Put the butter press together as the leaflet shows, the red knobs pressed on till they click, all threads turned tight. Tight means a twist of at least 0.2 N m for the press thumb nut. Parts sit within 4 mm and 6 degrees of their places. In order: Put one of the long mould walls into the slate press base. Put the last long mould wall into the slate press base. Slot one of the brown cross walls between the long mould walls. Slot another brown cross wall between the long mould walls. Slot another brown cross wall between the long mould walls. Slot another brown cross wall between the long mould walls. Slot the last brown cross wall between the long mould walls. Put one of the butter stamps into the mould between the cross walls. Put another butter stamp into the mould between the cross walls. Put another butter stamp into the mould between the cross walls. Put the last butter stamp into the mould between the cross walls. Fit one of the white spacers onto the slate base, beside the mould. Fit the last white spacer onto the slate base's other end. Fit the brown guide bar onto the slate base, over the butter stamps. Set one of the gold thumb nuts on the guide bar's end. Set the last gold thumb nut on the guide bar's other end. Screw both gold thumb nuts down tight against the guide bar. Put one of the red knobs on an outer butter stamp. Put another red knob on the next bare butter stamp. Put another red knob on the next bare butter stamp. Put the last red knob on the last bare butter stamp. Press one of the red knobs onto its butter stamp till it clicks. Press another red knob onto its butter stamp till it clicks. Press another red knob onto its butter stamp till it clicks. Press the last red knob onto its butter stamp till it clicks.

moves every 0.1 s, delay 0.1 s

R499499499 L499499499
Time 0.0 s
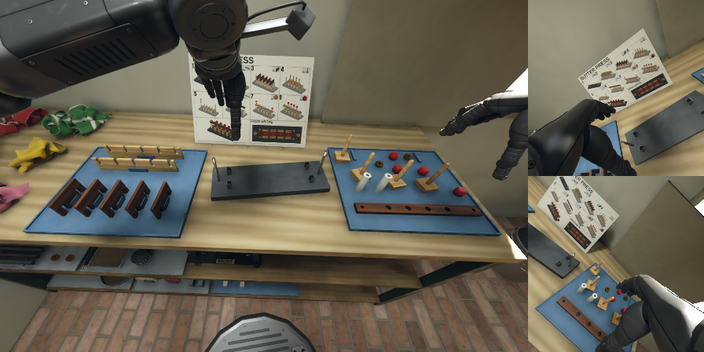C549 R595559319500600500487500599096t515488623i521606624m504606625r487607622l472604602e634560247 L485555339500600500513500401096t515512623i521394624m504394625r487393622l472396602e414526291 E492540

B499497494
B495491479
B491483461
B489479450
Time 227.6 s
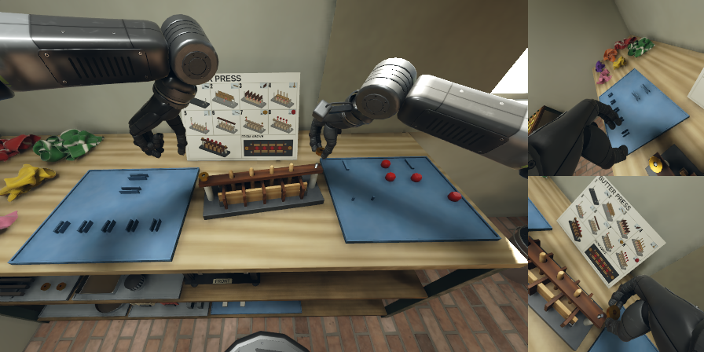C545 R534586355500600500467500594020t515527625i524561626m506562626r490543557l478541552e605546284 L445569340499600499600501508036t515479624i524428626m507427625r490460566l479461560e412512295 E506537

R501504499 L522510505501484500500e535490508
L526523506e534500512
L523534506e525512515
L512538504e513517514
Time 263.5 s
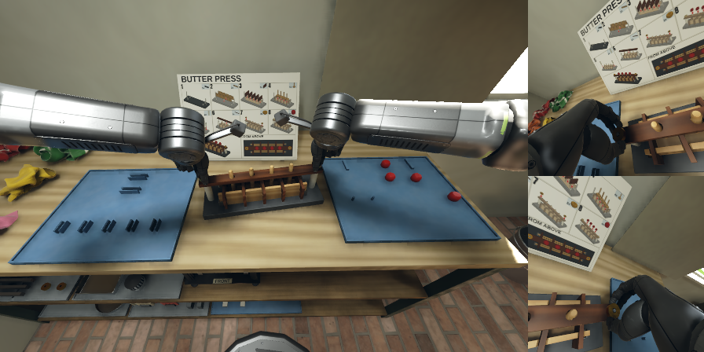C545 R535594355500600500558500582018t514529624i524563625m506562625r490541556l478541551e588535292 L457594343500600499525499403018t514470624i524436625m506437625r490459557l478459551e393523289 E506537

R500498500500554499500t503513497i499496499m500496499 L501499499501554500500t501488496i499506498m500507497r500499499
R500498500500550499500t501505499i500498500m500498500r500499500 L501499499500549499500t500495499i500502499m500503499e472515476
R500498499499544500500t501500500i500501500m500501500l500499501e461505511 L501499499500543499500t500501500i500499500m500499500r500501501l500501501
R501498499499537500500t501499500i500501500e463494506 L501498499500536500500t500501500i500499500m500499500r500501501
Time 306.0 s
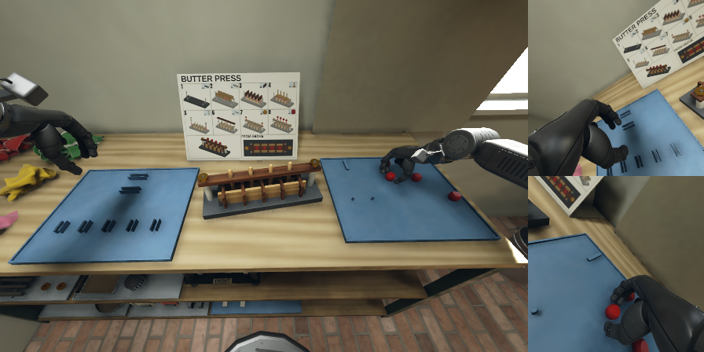C545 R602618364500600500472500596033t515523624i524571625m506571626r490540566l478539559e621554266 L404565327500600500516500401036t515479624i524428626m507428625r490460566l479461559e362549247 E506537

Rt500503500i500495500m500494500
Rt500503500i500495500m500494500
Rt500504500i500495500m500494500
Rt500499500i500495500m500499499
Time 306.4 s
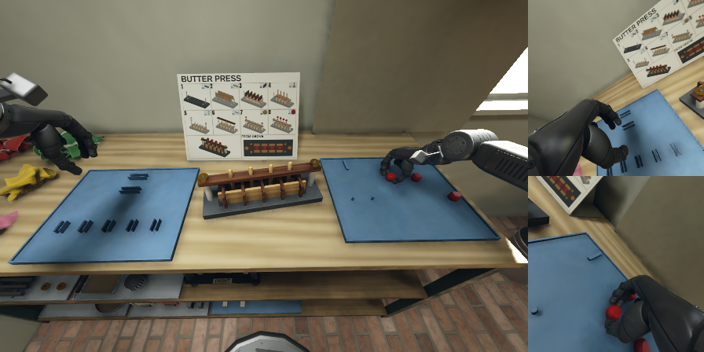C545 R602618364500600500472500596025t515525624i524565625m506564626r490540566l478539559e621554266 L404565327500600500516500401036t515479624i524428626m507428625r490460566l479461559e362549247 E506537

Ri500495500
Ri500495500
Ri500495500
Rt500505499i499499499m500499499
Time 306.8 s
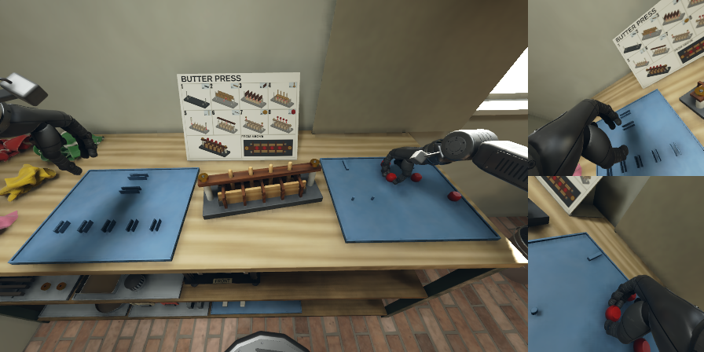C545 R602618364500600500472500596024t515523624i524560626m506564625r490540566l478539559e621554266 L404565327500600500516500401036t515479624i524428626m507428625r490460566l479461559e362549247 E506537

Rt501507499m500498500r500500498l501500498
R500494499i499500499r500500497
R500485499i500498500l501500497
R499470499i500497499m500497499r500500497e501486498
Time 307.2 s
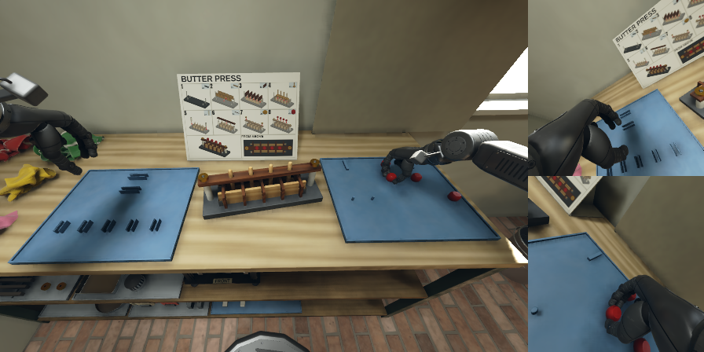C545 R602616364500600500472500596022t515525624i524561625m507564625r490540564l479539558e621553266 L404565327500600500516500401036t515479624i524428626m507428625r490460566l479461559e362549247 E506537

R497455499i499496499l500501498e501481497
R492446499t500505499r500501498e500478497
R484446497l500501499e498478500
R475449496i500497499r500501499e496476501
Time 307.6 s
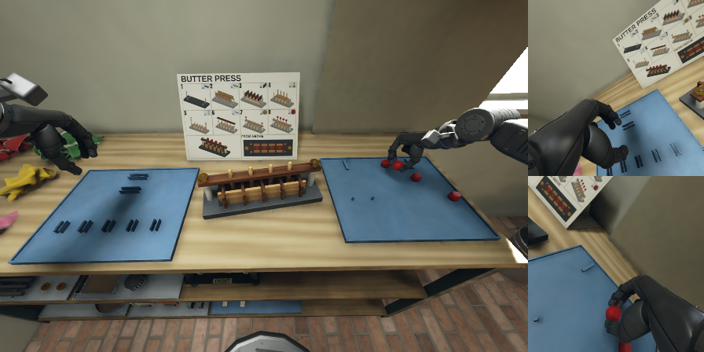C546 R600599364500600500472500596022t515525624i523560625m507564625r490541561l479540555e622544265 L404565327500600500516500401036t515479624i524428626m507428625r490460566l479461559e362548247 E506537

R466455495
R458464494
R452472493500501500500
R448479492500502500500m499497498r499500499l500500499
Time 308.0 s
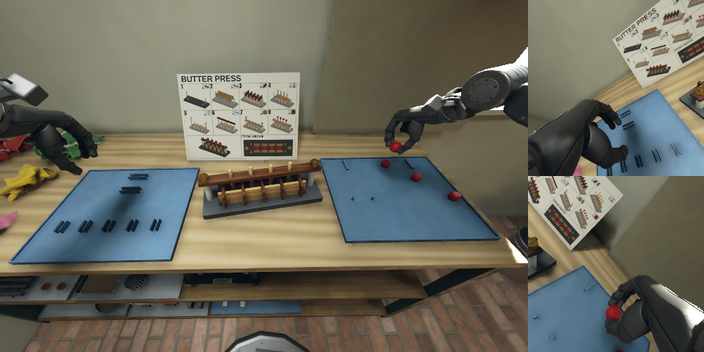C545 R585582362500600500473500596022t515525624i524560625m507564625r490541560l479540555e619537267 L404565327500600500516500401036t515479624i524428626m507428625r490460566l479461559e362548247 E506537

R446485491500502500500t500506499m499496498e486483511
R445490491499502501500t500507499r500501498l500501498e484483513
R444495491r500501498
R444497491500501500500
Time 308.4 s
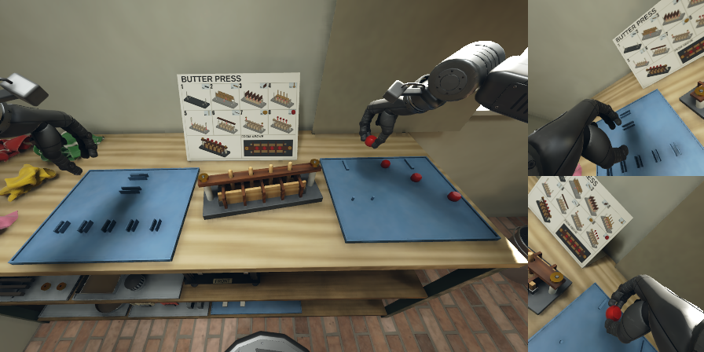C545 R565577360500600500475500597021t515525624i524560625m506563625r490541559l478541554e615532270 L404565327500600500516500401036t515479624i524428626m507428625r490460566l479461559e362549247 E506537

R444497492501501500500t500505499i499498500m500498500
R445497492r500500501l500499501e474487519
R445497491500502500500e469485520
R445497491m500497499e467487520
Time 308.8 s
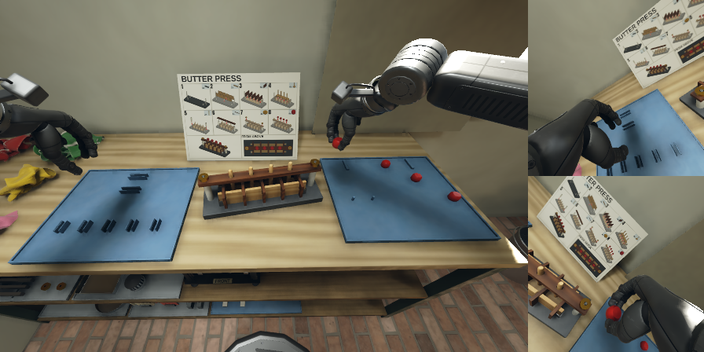C545 R540576356500600500477500597022t515525624i524560626m506564625r490542559l478541553e602525280 L404565327500600500516500401036t515479624i524428626m507428625r490460566l479461559e362549247 E506537

R445498491e465490520
R445497492500501501500e462488518
R445497491500502501500
R445498491
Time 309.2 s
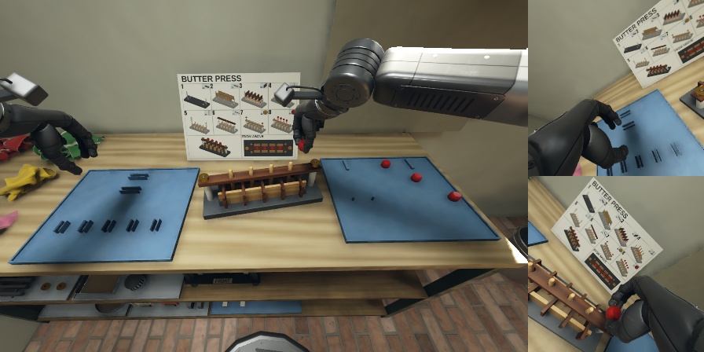C545 R519576353500600500478500598022t515525624i523560626m506564625r490542559l478540554e591522286 L404565327500600500516500401036t515479624i524428626m507428625r490460566l479461559e362548247 E506537

R445498491501501500500
R445499491500502500500e451494513
R446499491500502500500e450495510
R445501491e449498508
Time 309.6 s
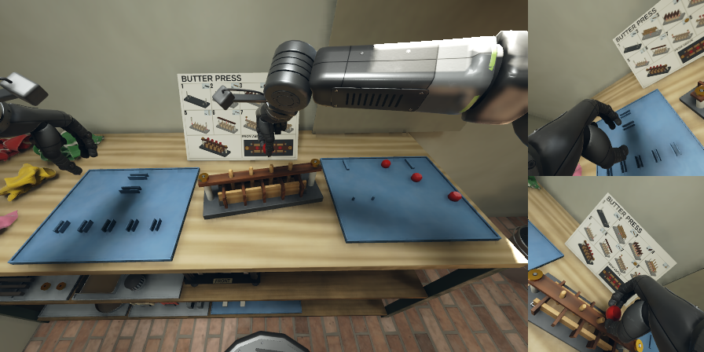C546 R494575350500600499482501598022t515525624i523560626m506564625r490542559l478540554e568518293 L404565327500600500516500401036t515479624i524428626m507428625r490460566l479461559e362548247 E506537

R446506491501501501500e449505508
R457514493e463518510
R478526496e482532513 Le500500498
R495526498e496532512
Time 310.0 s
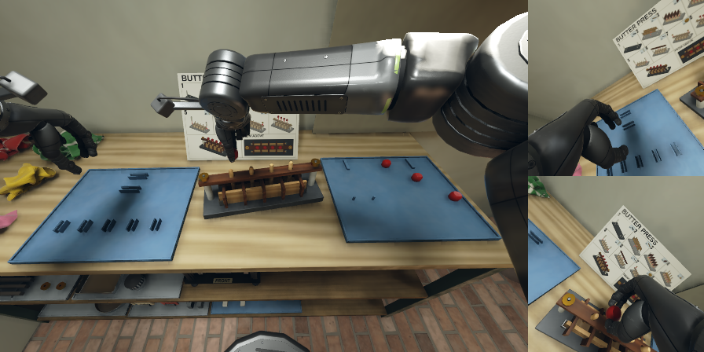C546 R474580347500600500483500598022t515525624i523560626m506564625r490542559l478540554e554525297 L405565327500600500516500401036t515479624i524428626m507428625r490460566l479461559e363548247 E506537

R501516499t499504499m500496498e499523508
R501505499e498512504
hold
hold
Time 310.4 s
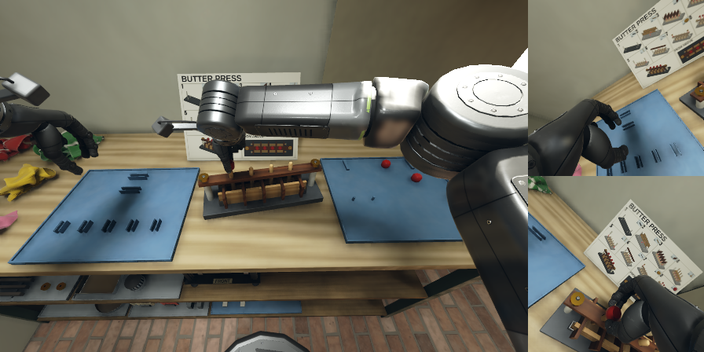C545 R473586347500600500483500599022t514525624i523560626m506563625r490542559l478540554e554531299 L405565327500600500516500401036t515479624i524428626m507428625r490460566l479461559e363548247 E506537

hold
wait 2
R502498499500500500500
hold
R502499498
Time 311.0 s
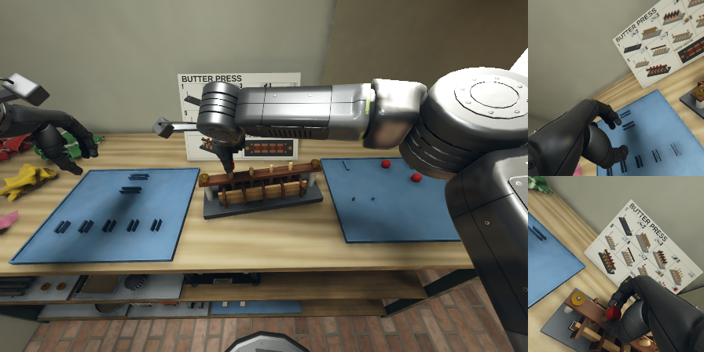C545 R473586347500600500483500598022t514525624i523559626m506563625r490542559l478540554e554531299 L405565327500600500516500401036t515479624i524428626m507428625r490460566l479461559e363548247 E506537

R503501498e501507502
Re501507502
R503500499
R501501499e500505501
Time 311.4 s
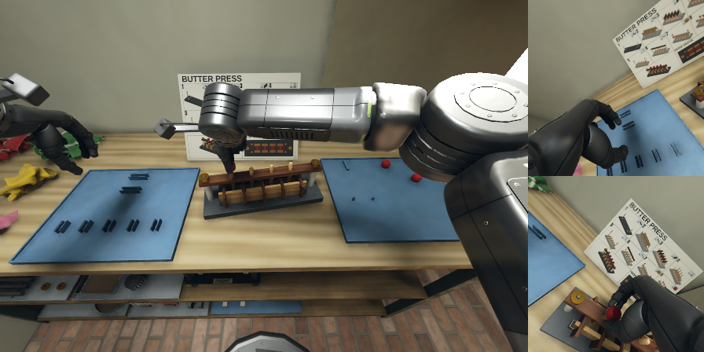C546 R474587347500600500483500599022t514525624i523559626m506563625r490542559l478540554e555533300 L405565327500600500516500401036t515479624i524428626m507428625r490460566l479461559e363548247 E506537

R501503498e499508502
R501504498e499508502
R501503499500500499500e498505501
R501503499
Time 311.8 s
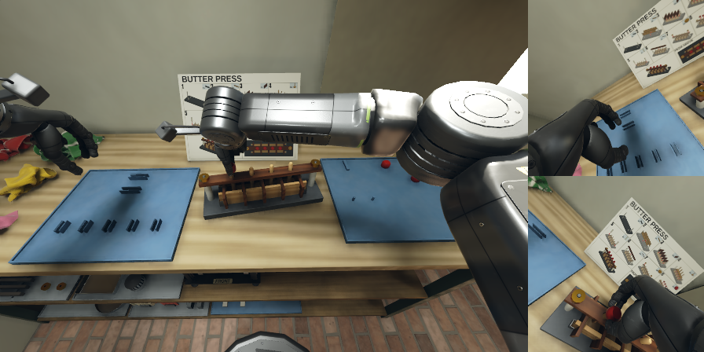C545 R474588347500600500483500598022t514525624i523559626m506563625r490542559l478540554e556535300 L405565327500600500516500401036t515479624i524428626m507428625r490460566l479461559e363548247 E506537

R501502499500500500500
R501501499
hold
hold
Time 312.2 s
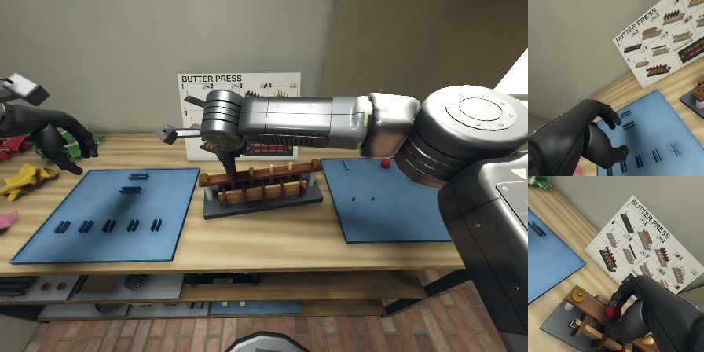C545 R474589347500600500483500598022t514525624i523559626m506563625r490542559l478540554e556536300 L405565327500600500516500401036t515479624i524428626m507428625r490460566l479461559e363548247 E506537

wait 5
R502499499
hold
hold
hold
hold
Rt501506499m500498499
hold
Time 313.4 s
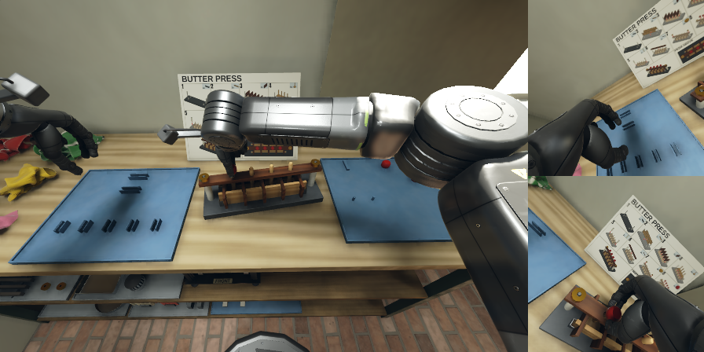C545 R474590347500600500483500598022t514525624i523559626m506563625r490542559l478540554e556536300 L405565327500600500516500401036t515479624i524428626m507428625r490460566l479461559e363548247 E506537

hold
R501500498
R501501498t500504499
Rt500501500i500499500m500499500
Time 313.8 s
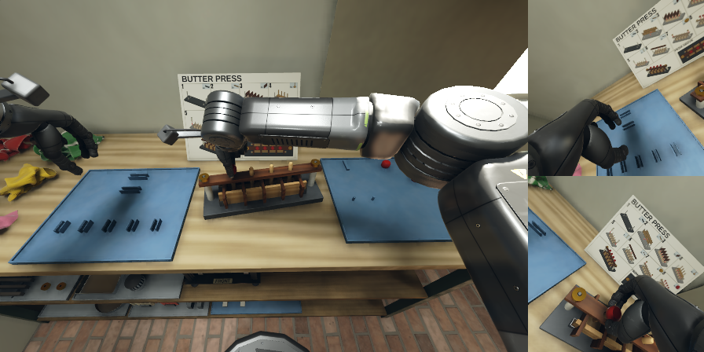C545 R474590347500600500483500598022t514525624i523560626m506563625r490542559l478540554e556536300 L405565327500600500516500401036t515479624i524428626m507428625r490460566l479461559e363548247 E506537

Rt500499500i500501500m500501500
Rt500499500i500502500m500502500
Rt500498500i500502500m500502500
Rt500497500i500503500m500503500
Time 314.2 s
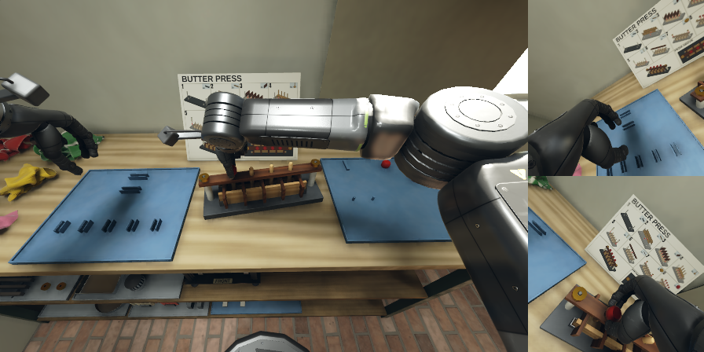C545 R474590347500600500483500598025t514523624i523561626m506565625r490542559l478540554e556537300 L405565327500600500516500401036t515479624i524428626m507428625r490460566l479461559e363548247 E506537

Rt500495500i500506500m500505500r500500501l500500501
Rt501498500i500509500m500505500r500500502l501499502
Rt501501500r500500503l501499504
Rl501499504
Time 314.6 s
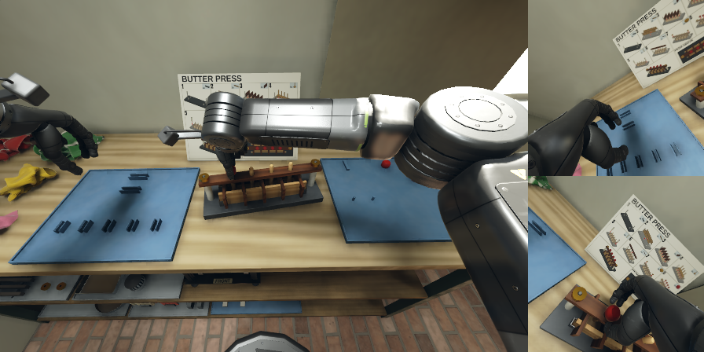C545 R474590347500600500483500598035t515520624i524570626m506570625r490542561l479539556e556537300 L405565327500600500516500401036t515479624i524428626m507428625r490460566l479461559e363548247 E506537

Rr500500502l500500503
Rt500501500r500500502l500500502
hold
hold
R501487499r500499501
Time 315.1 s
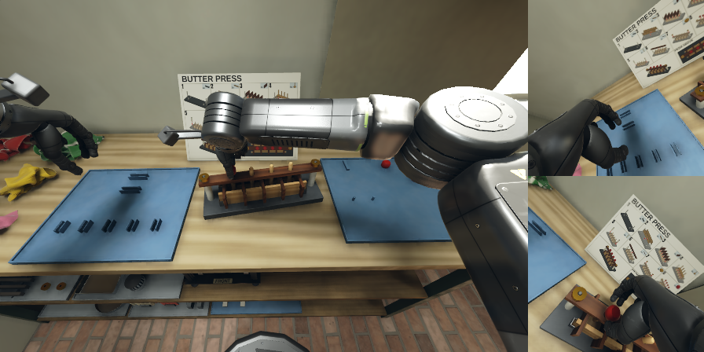C545 R474590347500600500483500598034t515522624i524571626m506571625r490542564l479539559e556537300 L405565327500600500516500401036t515479624i524428626m507428625r490460566l479461559e363548247 E506537

R503474500t500498500i500503500m500503501
R517466504t500495500i500505500m500506501r500499501
R534469507r500499501
R549477511e539490493
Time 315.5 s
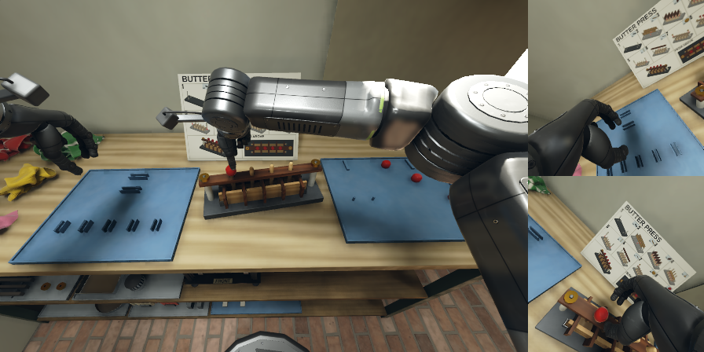C545 R479581348500600500483500599041t515519624i524575626m506575626r490541565l479539559e558533300 L405565327501600500516500401036t515479624i524428626m507428625r490460566l479461559e363548247 E506537

R555486513e542495492
R556493513500501500500e542501491
R556496513e540504490
R556497513500501500500e538503488
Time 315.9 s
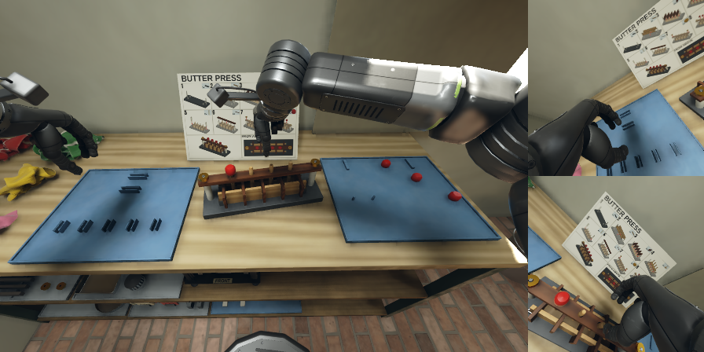C545 R503575354500600500484500599044t515517624i524576626m506577626r490540566l479539559e579531295 L404565327500600500516500401036t515479624i524428626m507428625r490460566l479461559e362548247 E506537

R557498513
R557499513500501500500
R558498514500501500500
R557499513
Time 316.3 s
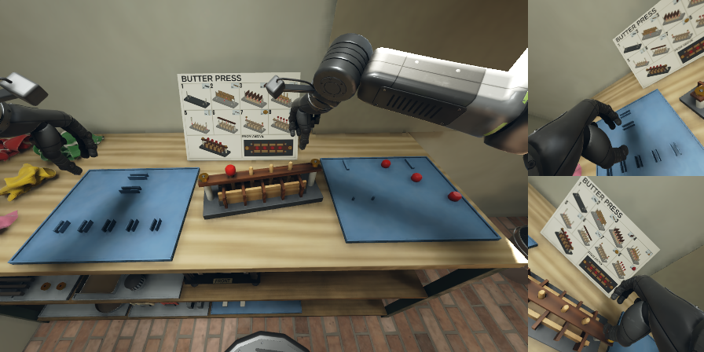C546 R523575359500600500484500599044t515517624i524576626m506577626r490540566l479539559e591533290 L404565327500600500516500401036t515479624i524428626m507428625r490460566l479461559e362548247 E506537

R557499513500501500500e526506485
R556499513500501500500e523504485
R557499514500501500500e521505485
R558499513500501500500
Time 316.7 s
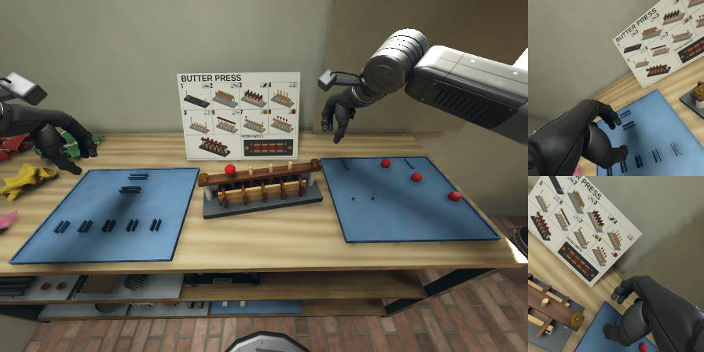C545 R549575366500600500486500599044t515517624i524576626m506577626r490540566l479539559e604537282 L404565327500600500516500401036t515479624i524428626m507428625r490460566l479461559e362548246 E506537

R558499513
R557500513500501500500
R557501514
R557502514501501500500e508505493
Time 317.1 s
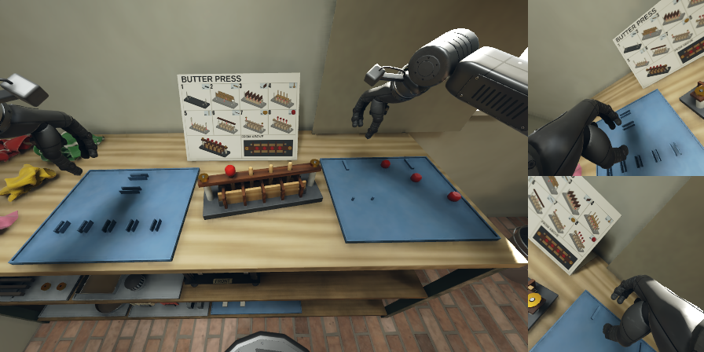C545 R570575371500600499487501599044t515517624i524576626m506577626r490540566l479539559e609540279 L404565327500600500516500401036t515479624i524428626m507428625r490460566l479461559e362549247 E506537

R556505513
R556509512500502500500
R554515512
R546526511
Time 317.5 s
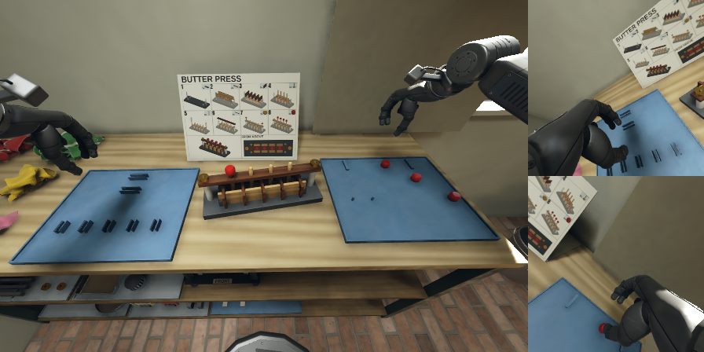C545 R595579378500600499489501599044t515517624i524576626m506577626r490540566l479539559e611544278 L404565327500600500516500401036t515479624i524428626m507428625r490460566l479461559e362549247 E506537

R538537509501500499500
R522548505e501521501
R509552501e503521498
R501550499
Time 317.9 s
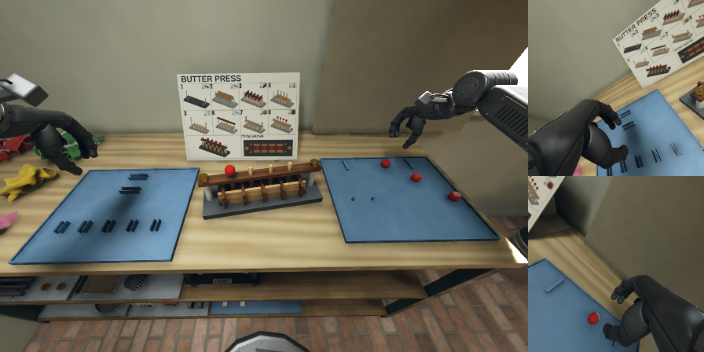C546 R605598380500600499489501599044t515517624i524576626m506577626r490540566l479539559e611552279 L404565327500600500516500401036t515479624i524428626m507428625r490460566l479461559e362549246 E506537

R500541498
R500524499
R500510499
R500501499
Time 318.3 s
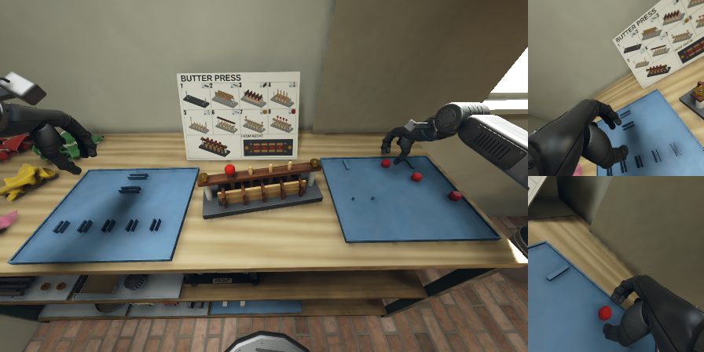C546 R605609380500600500489500599044t515517624i524576626m506577626r490540566l479539559e611558278 L404565327500600500516500401036t515479624i524428626m507428625r490460566l479461559e362548246 E506537

hold
hold
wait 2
R500509500
R499519501t500504500i500496500m500496500
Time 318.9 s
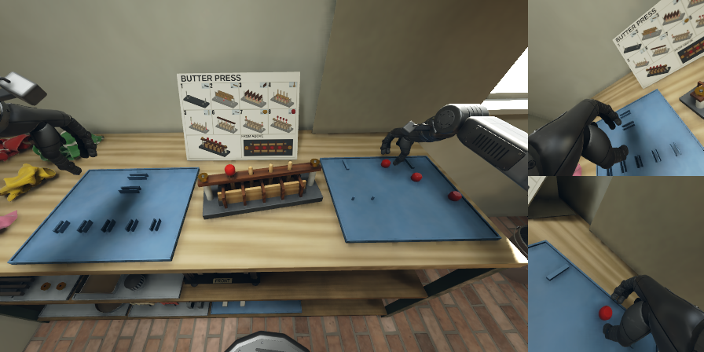C546 R605610380500600500489500599044t515517624i524576626m506577626r490540566l479539559e611558278 L404565327500600500516500401036t515479624i524428626m507428625r490460566l479461559e362548246 E506537

R499521500500500501500t500507500i500494500m500494500
R500514500t500506500i500493500
R500506499t500505500i500493500m500494500
Rt500504500i500493500m500494500
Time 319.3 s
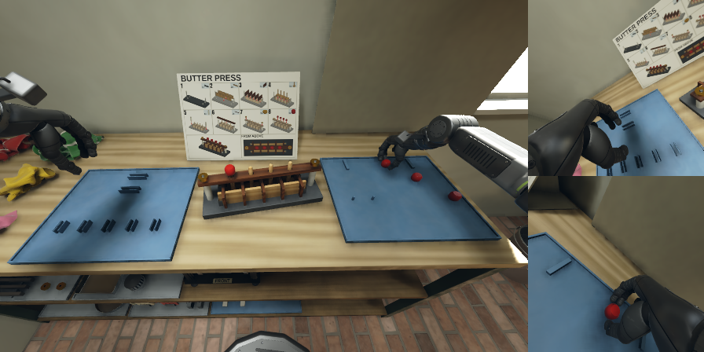C546 R605617380500600500489500599032t515523624i524570626m506571626r490540566l479539559e610561279 L404565327500600500516500401036t515479624i524428626m507428625r490460566l479461559e362548246 E506537

R500499499t500504500i500493500m500494500
Rt500504500i500493500m500494500
Rt500500499i500493500m500494500
Rt500502499i500497499m500498499
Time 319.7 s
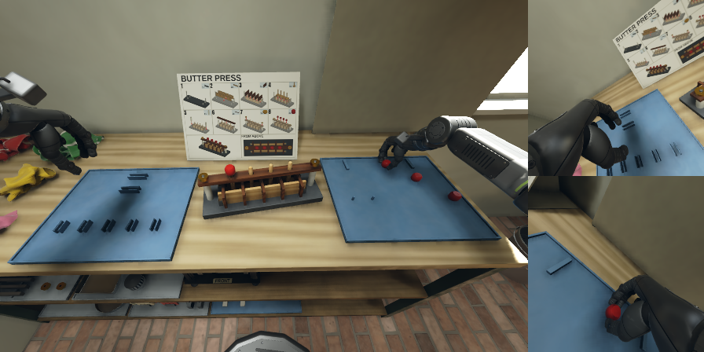C546 R605618380500600500489500599022t515525625i524562627m506564626r490540566l479539559e610562279 L404565327500600500516500401036t515479624i524428626m507428625r490460566l479461559e362548246 E506537

Rt501508498i499497498m500498498r500500499l500500499
Rt501511498i499498498r500500497l501500497
hold
Rt501508499i499496499m500497499r500500497
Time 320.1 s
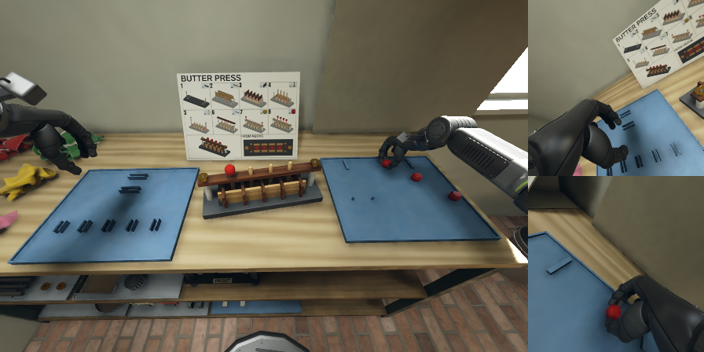C546 R605618380500600500489500599021t515527624i524562626m506564625r490540563l479539557e610562279 L404565327500600500516500401036t515479624i524428626m507428625r490460566l479461559e362548246 E506537

Ri499495499r500500497l500500498
R500493499l500500498
R500484499r500500497l500501498
R499469499
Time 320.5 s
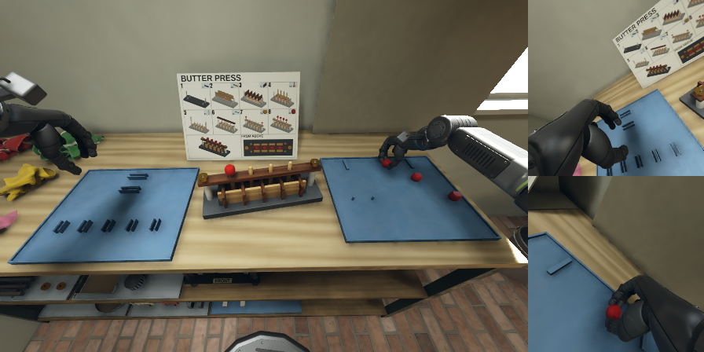C546 R605616380500600500489500599021t515527624i524562626m506564625r490540561l479539555e610562279 L404565327500600500516500401036t515479624i524428626m507428625r490460566l479461559e362548246 E506537

R497455498r500501498l500501498e503477499
R491445497
R484444494
R474450492r499501499l500501499
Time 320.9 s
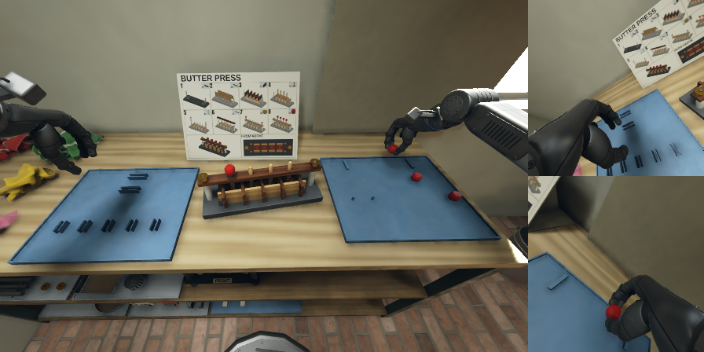C546 R601596379500600500489500599021t515527624i524562626m506564625r490541558l479540553e612551278 L404565327500600500516500401036t515479624i524428626m507428625r490460566l479461559e362548246 E506537

R465457490
R457466488
R451472486500499500500e498482499
R447480484
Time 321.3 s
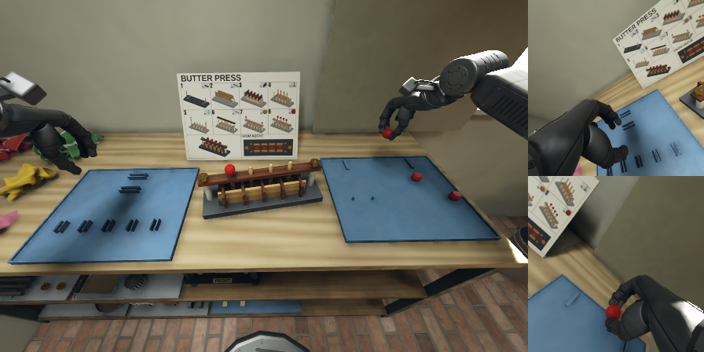C546 R585581375500600500488500599021t515527624i524562626m506564625r490542558l478541552e612544277 L404565327500600500516500401036t515479624i524428626m507428625r490460566l479461559e362548246 E506537

R447487484499499500500
R446493484499498500500
R445494484
R445496484e487490509
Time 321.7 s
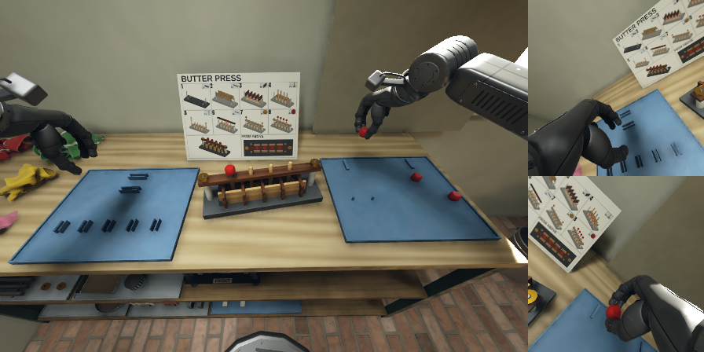C546 R562577369500600500487500599021t515527624i524562626m506564625r490542558l478541552e609540279 L404565327500600500516500401036t515479624i524428626m507428625r490460566l479461559e362548246 E506537

R445497484
R445497484500499501500
R445497484
R446497484500499500500e475492516
